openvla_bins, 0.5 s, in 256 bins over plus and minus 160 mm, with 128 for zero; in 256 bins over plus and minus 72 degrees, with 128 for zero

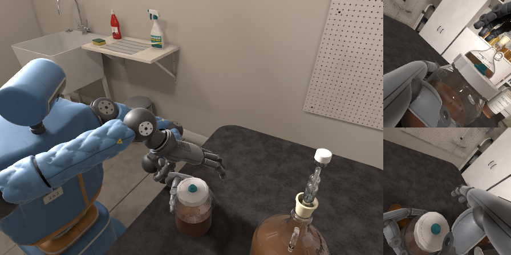R -8 131 691, 2 83 56, 98 -14 17, 96, tips 16 -37 107, 32 130 106, 6 131 107, -20 130 104. L 0 236 774, 19 70 -68, -98 13 -14, 96, tips 16 9 122, 30 -113 119, 6 -110 123, -18 -110 120. Camera 722, -2 -82 -57

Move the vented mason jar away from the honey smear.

128 128 128 128 128 128 255 128 128 128 128 128 128 128 128 128 128 128 128 122 139 128 128 129 129 237 128 128 128 128 129 128 128 128 128 128 128 128
